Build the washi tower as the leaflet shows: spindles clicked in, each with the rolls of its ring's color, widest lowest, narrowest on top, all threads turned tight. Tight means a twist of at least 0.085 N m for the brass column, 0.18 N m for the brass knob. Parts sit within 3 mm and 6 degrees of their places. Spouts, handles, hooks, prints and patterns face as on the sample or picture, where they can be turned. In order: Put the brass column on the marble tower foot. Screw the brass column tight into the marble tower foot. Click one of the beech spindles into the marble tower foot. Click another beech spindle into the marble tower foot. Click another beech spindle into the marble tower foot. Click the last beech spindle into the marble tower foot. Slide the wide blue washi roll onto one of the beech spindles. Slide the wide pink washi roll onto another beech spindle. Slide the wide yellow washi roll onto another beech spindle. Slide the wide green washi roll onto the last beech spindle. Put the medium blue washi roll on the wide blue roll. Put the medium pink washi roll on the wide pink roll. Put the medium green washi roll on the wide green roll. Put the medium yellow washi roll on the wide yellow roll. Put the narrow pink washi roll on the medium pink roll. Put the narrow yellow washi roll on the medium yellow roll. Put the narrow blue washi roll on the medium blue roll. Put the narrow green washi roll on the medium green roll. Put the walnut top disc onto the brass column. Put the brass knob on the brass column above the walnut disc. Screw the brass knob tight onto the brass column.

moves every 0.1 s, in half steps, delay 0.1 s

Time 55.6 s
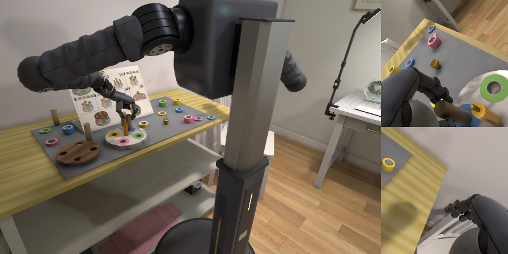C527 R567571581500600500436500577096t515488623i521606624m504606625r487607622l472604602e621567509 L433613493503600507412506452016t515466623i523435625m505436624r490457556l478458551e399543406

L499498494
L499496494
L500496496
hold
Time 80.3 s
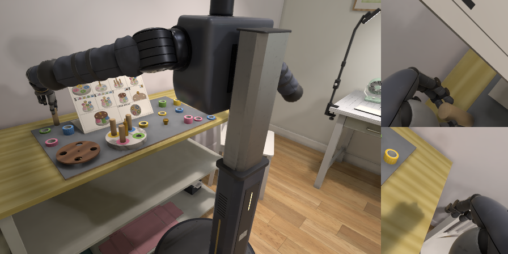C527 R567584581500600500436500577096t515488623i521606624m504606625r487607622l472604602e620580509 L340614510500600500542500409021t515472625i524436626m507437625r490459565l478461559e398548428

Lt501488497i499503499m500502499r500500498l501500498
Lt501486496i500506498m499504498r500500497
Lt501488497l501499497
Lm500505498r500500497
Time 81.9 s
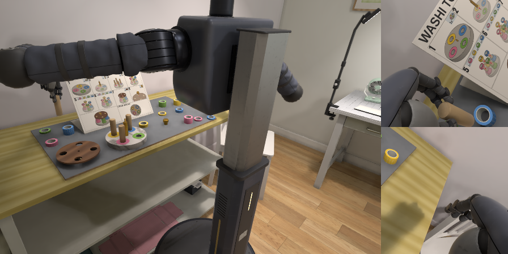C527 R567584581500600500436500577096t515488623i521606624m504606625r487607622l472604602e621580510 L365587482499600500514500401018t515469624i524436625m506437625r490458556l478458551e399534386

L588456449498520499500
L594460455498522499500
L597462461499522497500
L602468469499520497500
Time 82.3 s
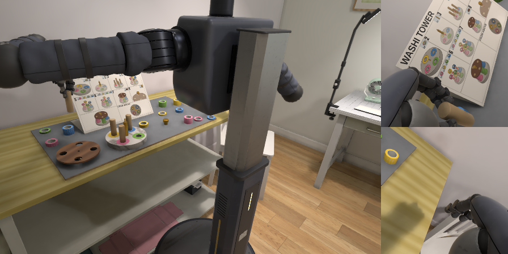C527 R567584581500600500436500577096t515488623i521606624m504606625r487607622l472604602e621580510 L385578473499600500499500400018t515469624i524436625m506437625r490457556l478458551e405529373

L604472477499520497500
L608482485499522497500
L610490493499522497500
R500500500 L609500502500520500500
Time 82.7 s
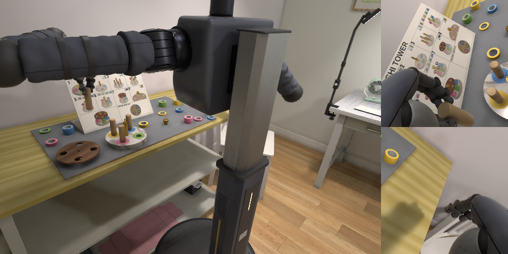C527 R567584581500600500436500577096t515488623i521606624m504606625r487607622l472604602e621580510 L408574469500600500483500401018t515469624i524436625m506437625r490457556l478458551e408526367

L607508510500520500500
L604522518499520497500
L600534525499520497500e473518544
L591550528501520498500e471522558
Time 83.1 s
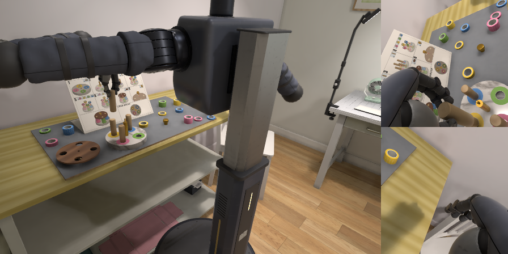C527 R567584581500600500436500577096t515488623i521606624m504606625r487607622l472604602e621580509 L430578473500600500469499405018t515469624i524436625m506437625r490457556l478458551e404529373

L581564529500520500500
L566580527500520500500
L550588522501520498500
L531584515501518498500
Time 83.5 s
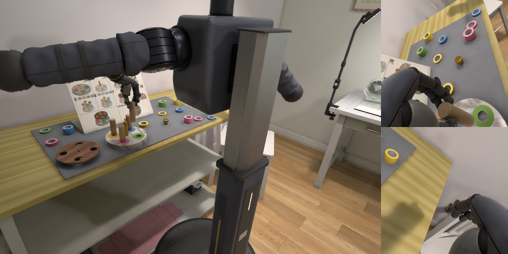C527 R567584581500600500436500577096t515488623i521606624m504606625r487607622l472604602e620580509 L445594478500600500455500411018t515469624i524436625m506437625r490457556l478458551e399538386

L515570507500514500500
L505548503502508501500
L502530501502506501500
L502514501
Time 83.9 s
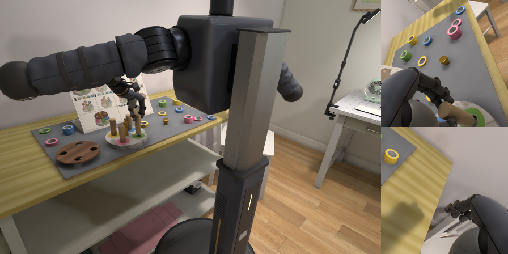C527 R567584581500600500436500577096t515488623i521606624m504606625r487607622l472604602e620580509 L447606480500600500448500415018t515469624i524436625m506437625r490457556l478458551e399543389

hold
hold
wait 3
L498498499
hold
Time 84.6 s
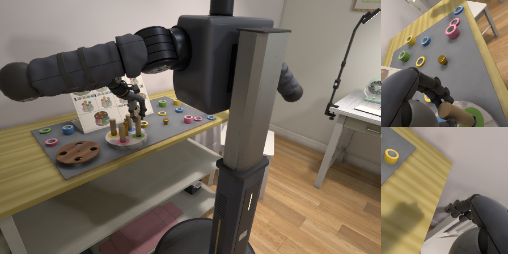C527 R567584581500600500436500577096t515488623i521606624m504606625r487607622l472604602e620580509 L447606480500600500448500415018t515469624i524436625m506437625r490457556l478458551e399543389

hold
hold
L500502500501500498500
L499506497502500497500
L499510497
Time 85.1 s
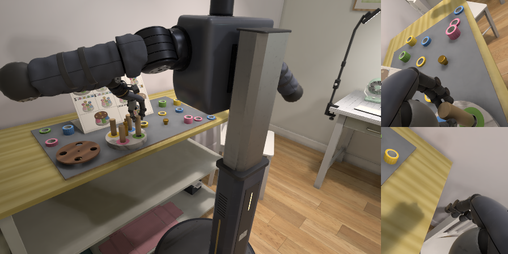C527 R567584581500600500436500577096t515488623i521606624m504606625r487607622l472604602e620580509 L447607479501600501448501415018t515469624i524436625m506437625r490457556l478458551e399543389

L498512499
L500514500
L500514500
L500512500
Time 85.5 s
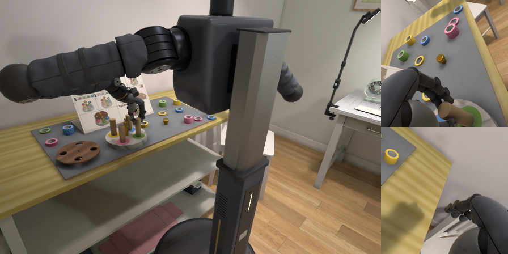C527 R567584581500600500436500577096t515488623i521606624m504606625r487607622l472604602e620580509 L447610479501600501448501415018t515469624i524436625m506437625r490457556l478458551e400544389

L500510500
hold
L500502500i498507498
hold
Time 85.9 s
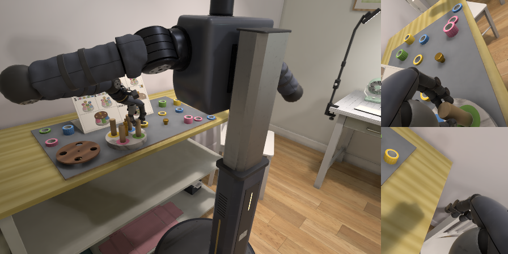C527 R567584581500600500436500577096t515488623i521606624m504606625r487607622l472604602e620580509 L447611479501600501448502415018t515469624i524436625m506437625r490457556l478458551e400545389

hold
L501502498t502486496i499508498m500507497
L501504498t503475491i498514496m500512495r500500501l500500501
L500508500t504467486i498518494m499515493
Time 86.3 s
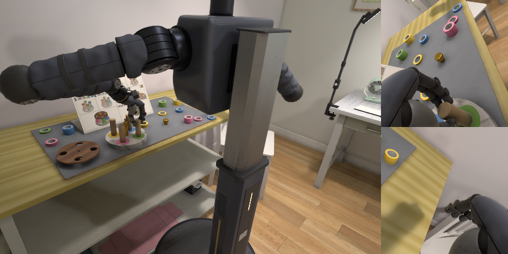C527 R567584581500600500436500577096t515488623i521606624m504606625r487607622l472604602e620580509 L447611479501600501448502415017t515469624i523436625m507437624r490457556l478458551e400545389

L500512500t504467485
L500518500t504467485m499515493r500500499
L498522499i497518493l501500499
L498526496t504467485i497517494r500499499
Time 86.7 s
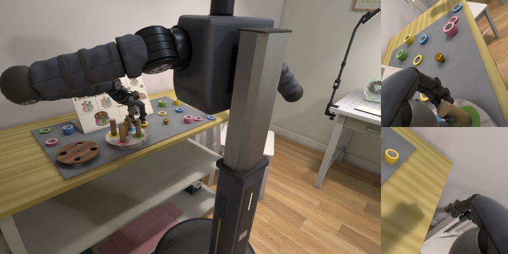C527 R567584581500600500436500577096t515488623i521606624m504606625r487607622l472604602e620580509 L447612480501600502448502415015t515468624i524436625m506438624r490457556l478458551e400545389

L498528496
L498526499
hold
hold
L498512499
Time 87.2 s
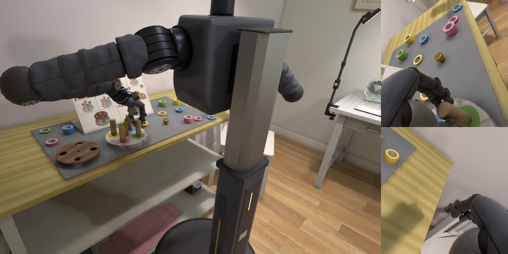C527 R567584580500600500436500577096t515488623i521606624m504606625r487607622l472604602e620580509 L447612480501600502448503415016t515469624i524437625m506439624r490457556l478458551e400545389

L498502499
L498498499
L498494499
hold
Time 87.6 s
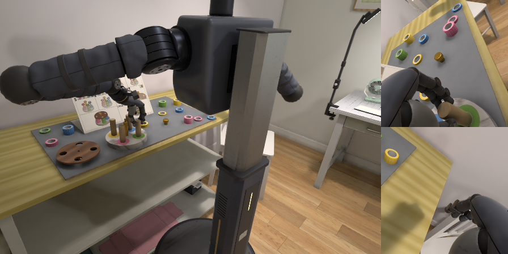C527 R567584581500600500436500577096t515488623i521606624m504606625r487607622l472604602e621580509 L447612479501600501448501415016t515468624i524436625m506438625r490457556l478458551e400545389

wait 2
Lt503474490i498513496m500511495
Lt501491498i499505499m500504499
Lt500501500i500499500m500499500
L502494501t500502500i500498500m500498500
L501478498t500502500i500497500m500497500
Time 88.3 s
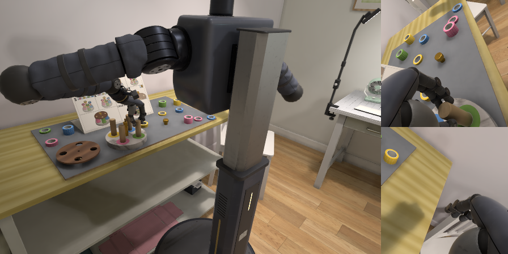C527 R567584581500600500436500577096t515488623i521606624m504606625r487607622l472604602e620580509 L447611479501600501448502415020t515471624i525435626m506436625r490457556l478458551e400545389

L499460497t500499500i499500500m500500499
L489446488500494500500t500505500i500496500m500496500r500501501l500500501
L475442475500486500500t500513500i500488500m500487500r500502503l500501504
L451456458500476500500t500519500i500482500m500481501r500503504l501503504
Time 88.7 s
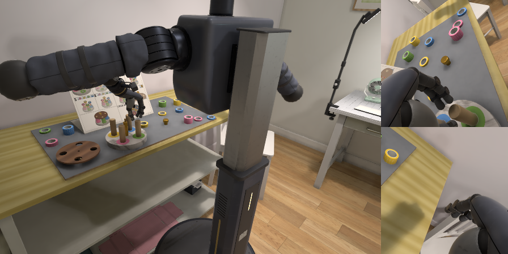C527 R567584581500600500436500577096t515488623i521606624m504606625r487607622l472604602e620580509 L444600477501600501452502412031t515476624i524429626m506430625r490458557l478459552e400539383

L429476444498470499500t500514500i499487500r500502506l500501504
L414490444498468499500m500493500r500500504l500500503
L409498450499468502500r500500504l500500503
L404504461499468502500
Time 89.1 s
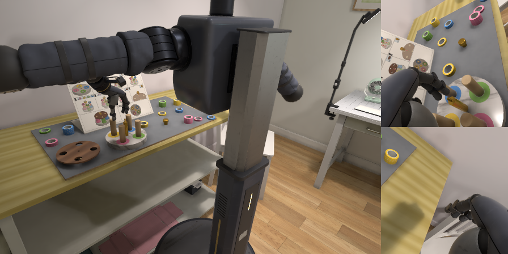C527 R567584581500600500436500577096t515488623i521606624m504606625r487607622l472604602e620580509 L427597465501600501474501404059t515490624i524416626m506416625r490459563l478460557e409528366

L400508471500466500500r500500502l500500502
L397512483498466499500r500500502l501500502
L397514495498468499500
L398518509499468502500
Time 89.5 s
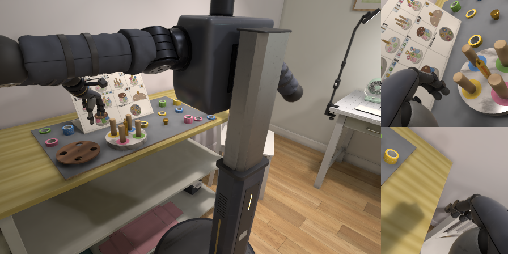C527 R567584581500600500436500577096t515488623i521606624m504606625r487607622l472604602e620580509 L405599461501600501498501400059t515490624i524416626m506416625r490460566l479461559e411525362

L401522523499466502500
L407524536499466502500
L412524547499468502500
L417528557499468502500e464534565
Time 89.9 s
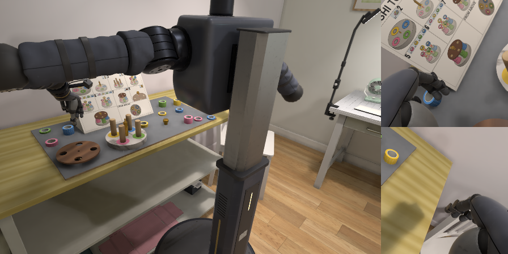C527 R567584581500600500436500577096t515488623i521606624m504606625r487607622l472604602e620580509 L385604468501600500523500403059t515490624i523416626m506416625r490460566l479461560e406531370

L422530565499466502500e466532570
L429530573501466503500
L439534575501468503500
L454536566499472502500
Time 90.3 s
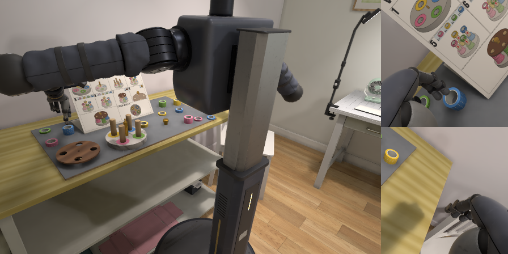C527 R567584581500600500436500577096t515488623i521606624m504606625r487607622l472604602e620580509 L369611482501600500546500411059t515490624i523416626m506416625r490460566l479461560e399539387

L467532553499478502500
L481526535501484503500
L493518519501490503500
L497510508
